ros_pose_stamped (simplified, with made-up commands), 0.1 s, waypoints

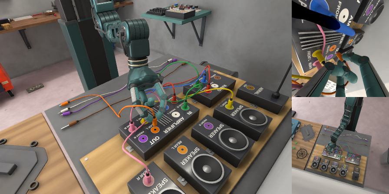R 588 -150 99, 72 -32 -61, 60 -15 79, 21, tips 0 30 106, 12 7 151, -11 6 151. Base. Camera 851 -366 436, -63 48 -61, 65 76 -8
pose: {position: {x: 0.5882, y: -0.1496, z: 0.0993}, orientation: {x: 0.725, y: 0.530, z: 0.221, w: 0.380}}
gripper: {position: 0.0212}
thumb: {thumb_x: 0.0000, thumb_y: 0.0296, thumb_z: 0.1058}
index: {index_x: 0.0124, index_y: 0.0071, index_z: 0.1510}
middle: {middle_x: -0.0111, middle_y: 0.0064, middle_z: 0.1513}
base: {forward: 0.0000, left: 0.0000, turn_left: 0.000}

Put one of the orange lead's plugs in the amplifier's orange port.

pose: {position: {x: 0.5878, y: -0.1494, z: 0.0866}, orientation: {x: 0.728, y: 0.528, z: 0.224, w: 0.376}}
gripper: {position: 0.0063}
thumb: {thumb_x: 0.0000, thumb_y: 0.0299, thumb_z: 0.1066}
index: {index_x: -0.0017, index_y: 0.0001, index_z: 0.1432}
middle: {middle_x: 0.0030, middle_y: -0.0006, middle_z: 0.1432}
base: {forward: -0.0003, left: 0.0000, turn_left: 0.000}
